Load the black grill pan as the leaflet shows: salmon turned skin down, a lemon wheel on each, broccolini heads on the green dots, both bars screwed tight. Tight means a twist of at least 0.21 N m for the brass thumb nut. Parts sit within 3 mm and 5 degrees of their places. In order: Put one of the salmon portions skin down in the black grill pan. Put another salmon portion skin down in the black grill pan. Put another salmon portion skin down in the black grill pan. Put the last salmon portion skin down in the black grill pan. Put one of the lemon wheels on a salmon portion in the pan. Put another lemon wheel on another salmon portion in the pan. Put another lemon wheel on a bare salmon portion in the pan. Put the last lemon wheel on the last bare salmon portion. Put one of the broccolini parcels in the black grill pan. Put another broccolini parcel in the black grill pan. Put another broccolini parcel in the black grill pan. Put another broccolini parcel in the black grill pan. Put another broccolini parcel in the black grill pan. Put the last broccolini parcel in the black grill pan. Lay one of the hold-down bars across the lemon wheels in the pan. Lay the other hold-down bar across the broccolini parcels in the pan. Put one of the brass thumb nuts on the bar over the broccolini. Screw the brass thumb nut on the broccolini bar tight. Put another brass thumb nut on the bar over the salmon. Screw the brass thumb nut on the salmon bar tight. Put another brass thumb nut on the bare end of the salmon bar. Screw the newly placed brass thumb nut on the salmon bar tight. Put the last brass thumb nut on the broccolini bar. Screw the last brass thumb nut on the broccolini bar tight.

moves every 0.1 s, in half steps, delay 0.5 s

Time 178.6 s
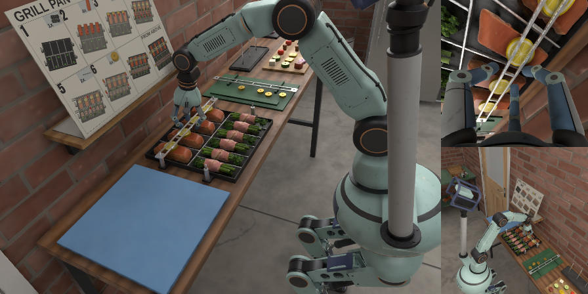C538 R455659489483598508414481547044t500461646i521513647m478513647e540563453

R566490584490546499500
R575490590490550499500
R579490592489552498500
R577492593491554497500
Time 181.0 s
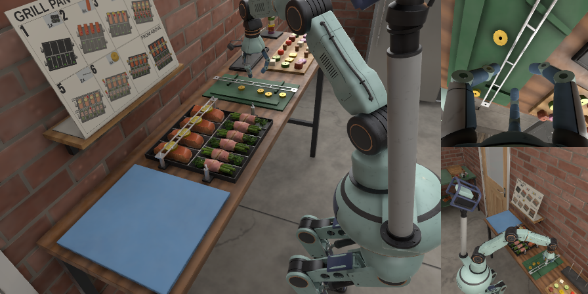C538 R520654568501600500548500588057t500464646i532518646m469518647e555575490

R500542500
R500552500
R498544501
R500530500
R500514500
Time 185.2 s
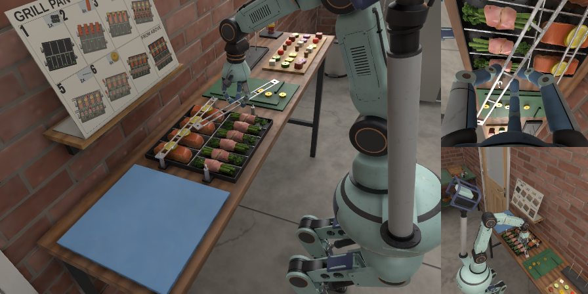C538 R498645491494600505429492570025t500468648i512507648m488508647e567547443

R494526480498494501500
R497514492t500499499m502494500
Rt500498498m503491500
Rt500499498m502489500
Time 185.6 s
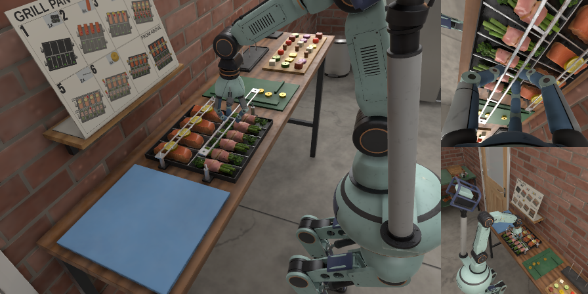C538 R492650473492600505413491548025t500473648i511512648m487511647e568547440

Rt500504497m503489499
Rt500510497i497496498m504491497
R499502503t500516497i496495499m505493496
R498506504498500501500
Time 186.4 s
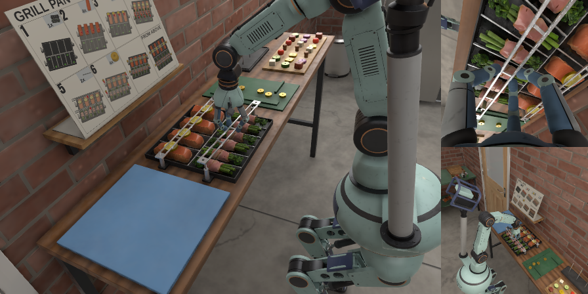C538 R491654470492600504411491545024t500466647i510507648m487505648e567547441

R500510500t500511497i498491498m501499498
Rt500509497m502495497
Rt500504499m502495499
R502500499m501498501
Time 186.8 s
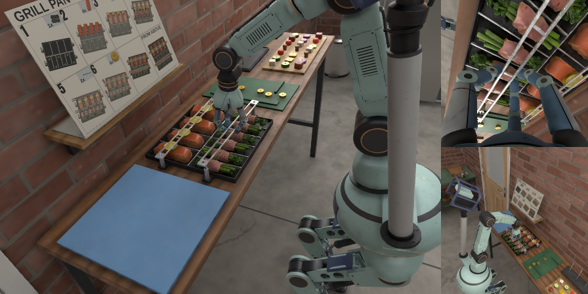C538 R491655471491600504411490545024t500469647i510508649m487509648e566547441

hold
hold
Rt500503502i501504499m505497500
R500500500t500506502i498505499
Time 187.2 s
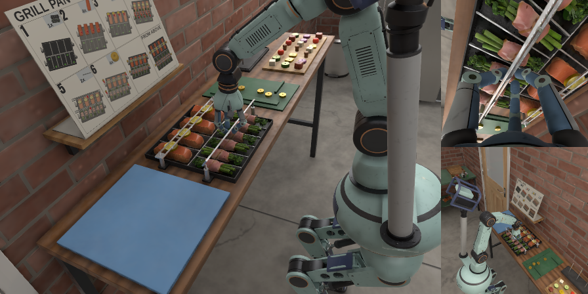C538 R491656471491600504411491546013t500479644i508502647m488507645e565548441

Rt500507502i498506499
Rt500506500i499501500m502499500
hold
Rt500504499i500498500m502499499
Rt500506499i500498500m503498499
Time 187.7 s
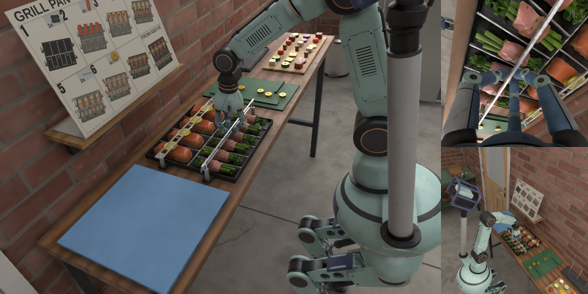C538 R491657471491600504411491545010t500481646i508503646m490506647e565548441

Rt500507498i500496500m504497498
Rt500507498i500495500m504496498
Rt500507497i499493499m505495497
Rt500506496i498492498
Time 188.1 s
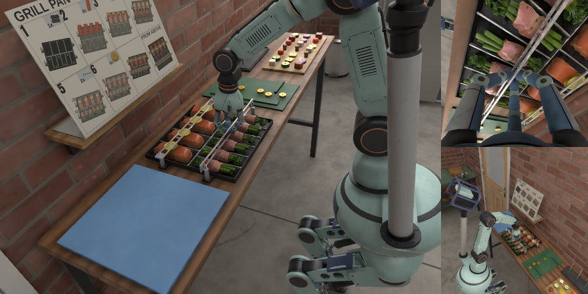C538 R491657471491600504411491545005t500487647i507506646m492505647e565548441

hold
R500498500
R498492501
R497486502
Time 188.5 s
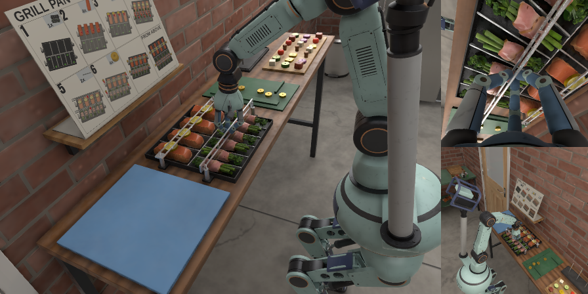C538 R491657471491600504411491545004t500488648i508505648m493505647e565548441

R497478502
R497472502
R498466501
R500464500
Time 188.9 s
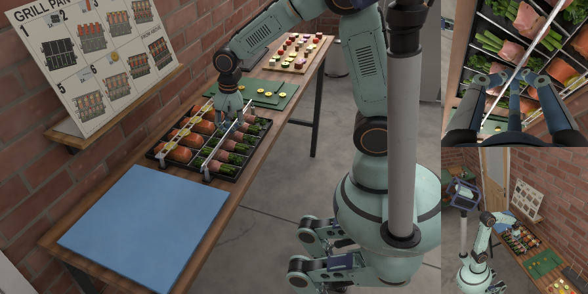C538 R491657471491600504411491545003t500487647i508503647m494504646e565548441

R499468498
R500476500
R498486501
hold
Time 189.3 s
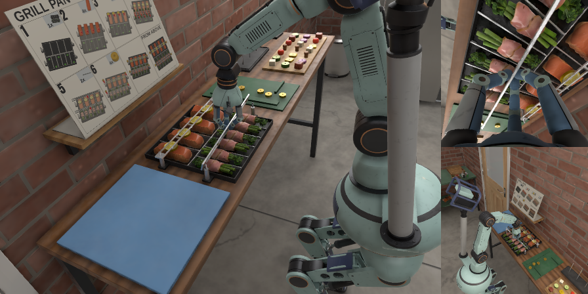C538 R490652471491600504411491545003t500487647i508502647m494504646e567547441

hold
R504496509498506501500
R508492523494512502500
R514490546491520504500
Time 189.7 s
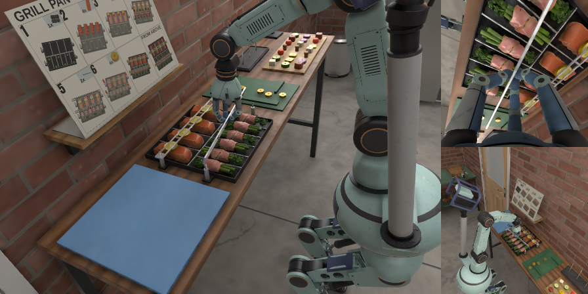C538 R490646471491600504411490545003t500487647i508502647m495504646e569546440

R519488564488528503500
R524490578488534501500
R525496584490536499500
R528500588492538498500
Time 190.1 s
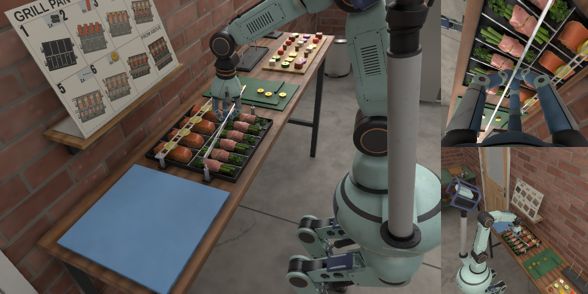C538 R490645472491600503412491547003t500487647i508502647m495504646e569546440

R528502588492538498500
R528506588493540500500
R530512588492542498500
R530514588492542498500
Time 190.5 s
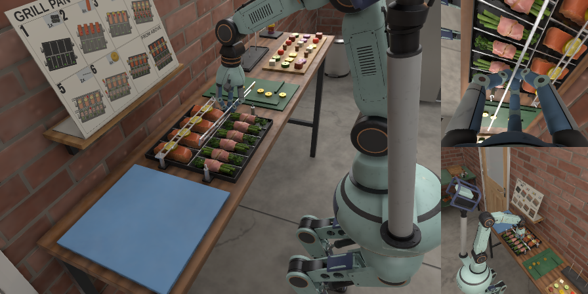C538 R494643485489599497423494564003t500487647i508502647m495504646e568547442

R530516588492542498500
R530516588490542499500
R529516586489542498500
R530516584489542498500
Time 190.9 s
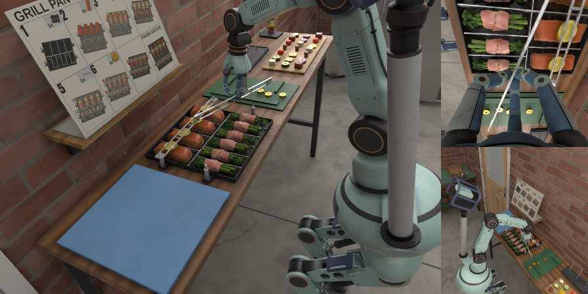C538 R500644504488599493445499584003t500487647i509502647m495504646e564550450

R530516584491540497500
R529514586489542495500
R530512588487542495500
R529510586488540493500
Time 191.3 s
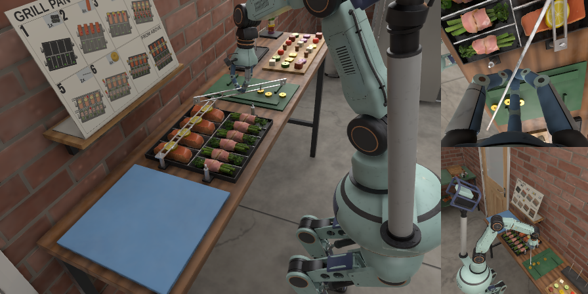C538 R507648525486598488478508597003t500487647i508502647m495504646e559556465

R531508590488542493500
R532508587489542491500
R530512584489540491500
R527522576489534495500
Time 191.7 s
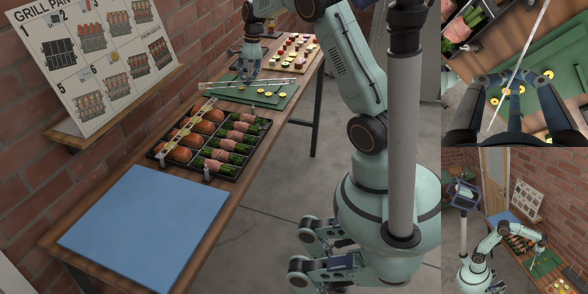C538 R514651544485598484510517598003t500488647i509502648m495504646e558565480

R526528567491528497500
R518526545494518499500
R510522525497510499500
R504512509
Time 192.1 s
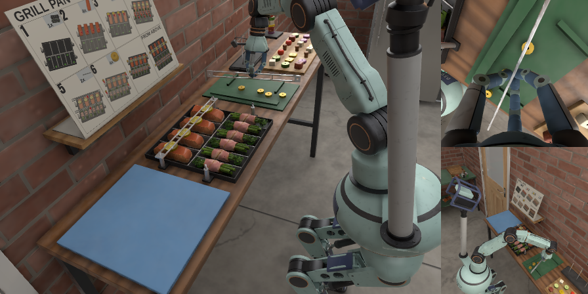C538 R520653561485597480537524590003t500488647i509502648m495504646e558575493

hold
hold
R500498500
hold
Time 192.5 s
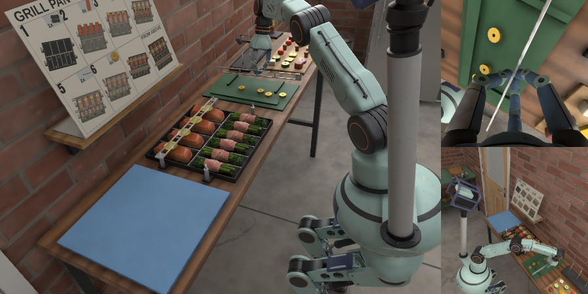C538 R525658575483596476556529577003t500488647i509502648m495504646e561593507

R500502500498502504500
R502506499493502507500
R502510499489502509500
R502514499491502508500
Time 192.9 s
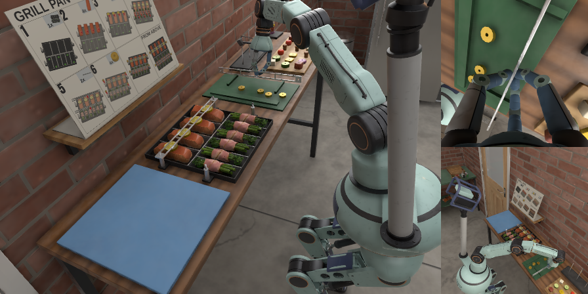C538 R525660576483596476557529577003t500488647i509502648m495504646e561593507

R500512500494500506500
R500510500497500502500
hold
hold
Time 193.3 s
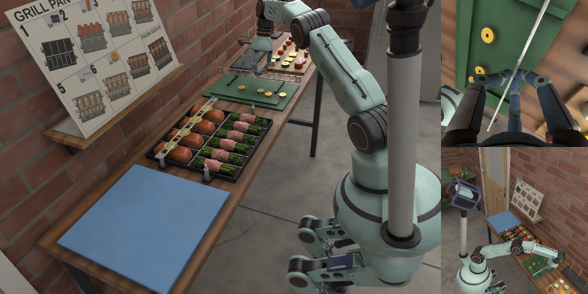C538 R525661575480594473557533575003t500488647i509502648m495504646e563595509

hold
Rt500491500i498503499m497500501
Rt500493498i496505498m495500501
Rt500493498i496508498m494500501
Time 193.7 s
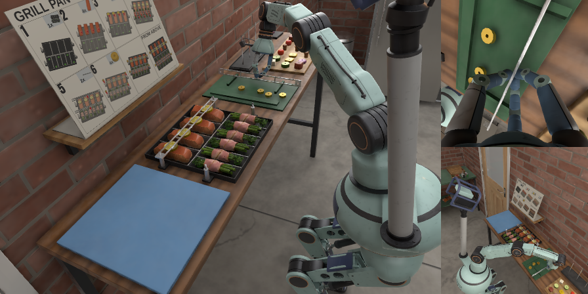C538 R525663575476592470556538573002t500488647i509502648m495504646e563598511

Rt500492498i499503499m498500500
R500502500t500488501i501498501m502500500
Rt500485502i502496501
Rt500486502
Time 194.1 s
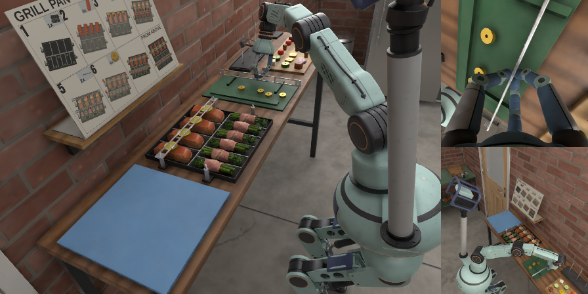C538 R525663575476592470556538573007t500482646i507504647m493504647e563598511

hold
Rm501500499
hold
hold
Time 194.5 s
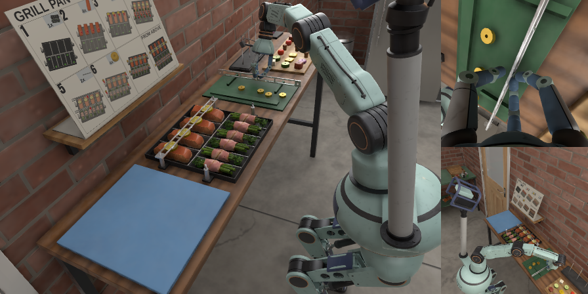C538 R525663575476592470556538573017t500469646i507506647m491504647e563598511

hold
R498498497
R497498492
R495498489
R493500490
R494500492
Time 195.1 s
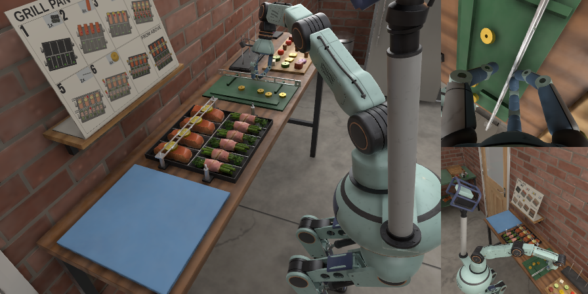C538 R525663575476592470556538573022t500460647i507504647m492504647e563598511

R496498493
hold
R499500498
hold
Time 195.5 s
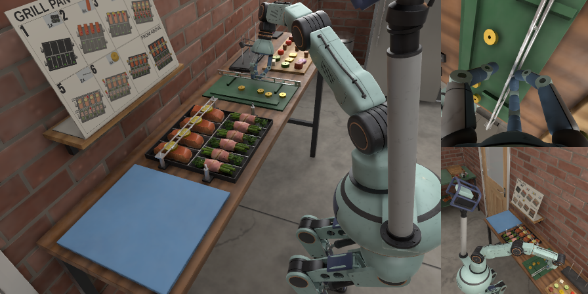C538 R524663573476592470556538573022t500460647i507504647m492504647e562595509

hold
R499498498505498497500t500510500i512507501m488507501
R499494498512496492500t500503500i524514500m476514500
R498488497520492487500
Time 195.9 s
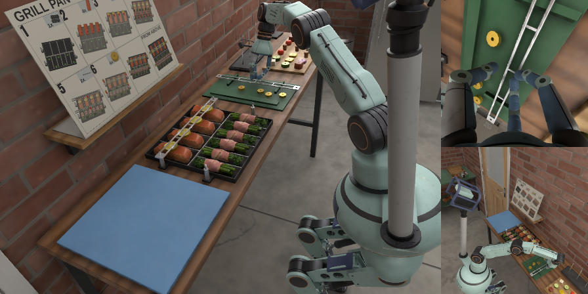C538 R524663572476592470556538573022t500460647i507504647m492504646e562594508

R498486497529488483500
R495488496532484479500m494504500
R495492496530486477500
R495496496525490483500
R498496497517492489500
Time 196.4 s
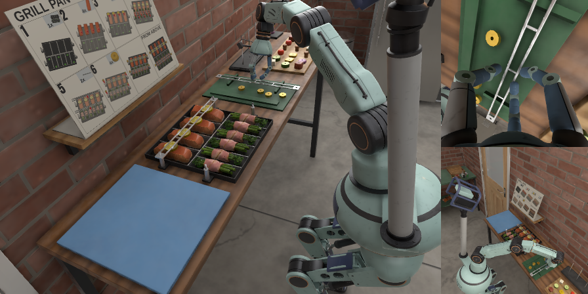C538 R524662572482596477555529578047t500465647i525515647m475514647e560589505

hold
hold
hold
R500514500
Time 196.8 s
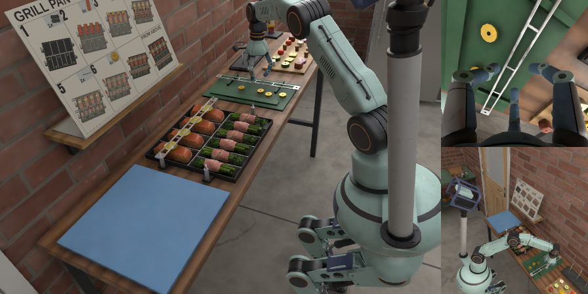C538 R523660572496600495550506586056t500463647i531518647m469518647e557581497

R500528500
R498534501
R498530501
R499518498
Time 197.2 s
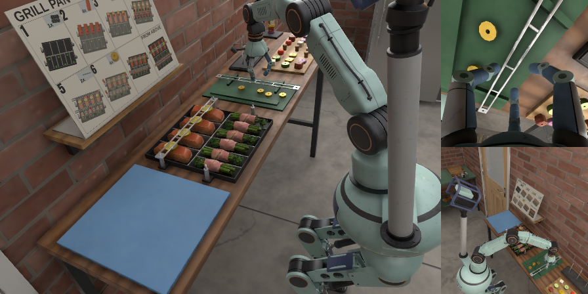C538 R523660572500600500548500588057t500463647i531518647m469518647e556578493

hold
hold
hold
Rt500508500i492495500m508495500
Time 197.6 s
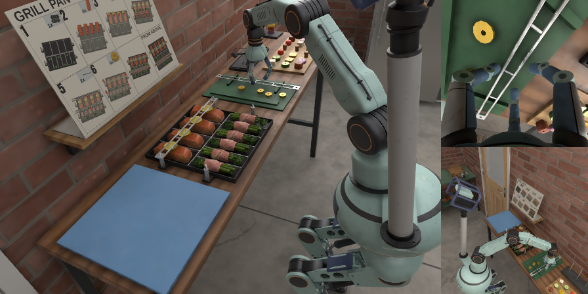C538 R523666572500600500548500588057t500463647i531518647m469518647e555580495

Ri495497502m506497502
Ri495497502m506497502
Rt500504499i494497501m506497501
Rt500503499i493496500m508496500
Rt500504499i492495499m508495499
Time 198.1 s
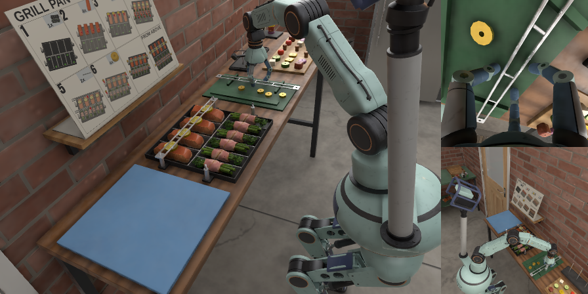C538 R523667572500600500548500588056t500464647i531518647m469518647e555580495

Rt500504499i492495499m508494499
Ri492494498m508493498
Rt500505499i492493498m509492497
Ri494493498m507492497
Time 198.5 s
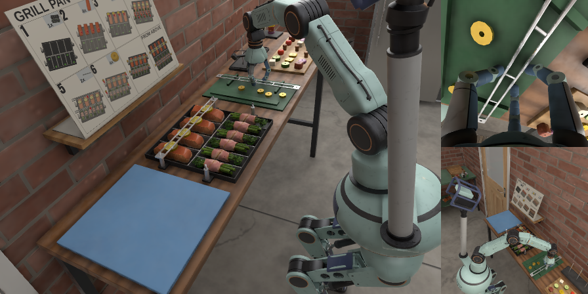C538 R523667572500600500548500588038t500471647i523513649m478513649e555580495

Rt500507498i497494499m503493498
Rt500509497i500495499m500494499
R500498500
R500490500
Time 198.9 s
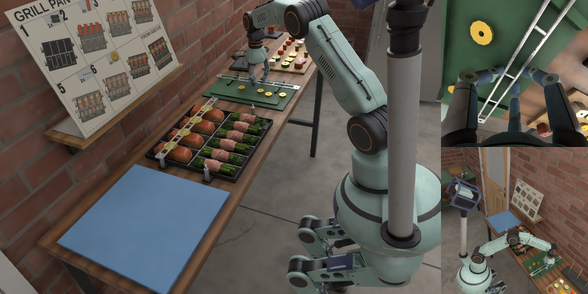C538 R523667572500600500548500588030t500471647i516511648m484511649e555580495

R501478497
R498462489500496500500
R492452477500488500500
R483452453500478500500
R476458432501470502500
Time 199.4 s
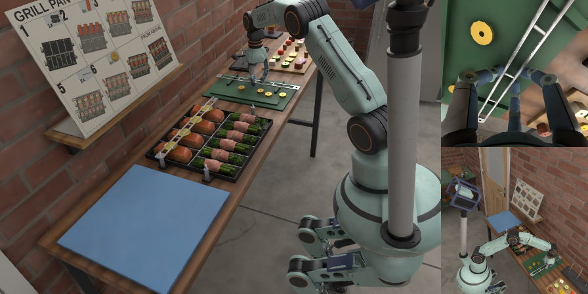C538 R523666572500600500548500588028t500470647i515510649m485510649e555579494

R469466410499460503500
R466470395501452504500
R463474388502448503500
R464478385502448503500
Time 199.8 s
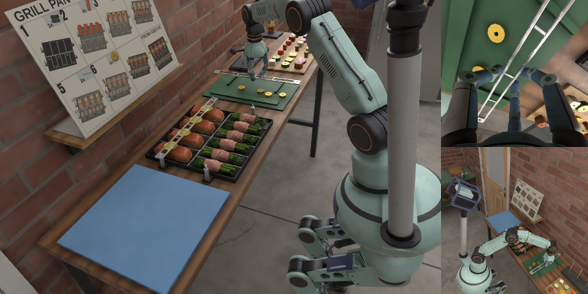C538 R521657566500600500540500592028t500470647i515510649m485510649e555573489

R464482385502446503500
R464484385503446501500
R465486384503446501500
R466488385503448501500
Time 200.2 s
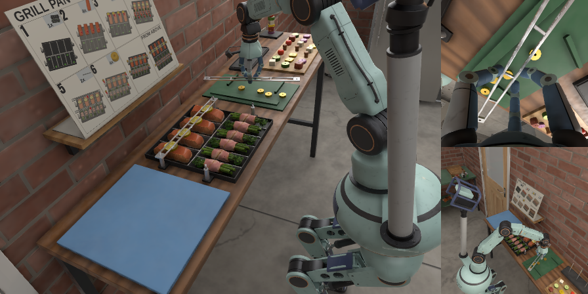C538 R515651548497600501512499599028t500470647i515510649m485510649e556564476

R466490385502448499500
R466490385503446498500
R465490384503446498500
R467494387503448501500
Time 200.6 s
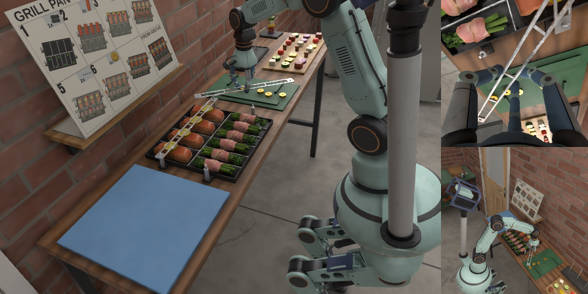C538 R507648523495600503472495596028t500470647i515510648m485510649e559554459

R470500395503452501500
R473510410502460499500
R476524429500470500500
R484534451498482501500
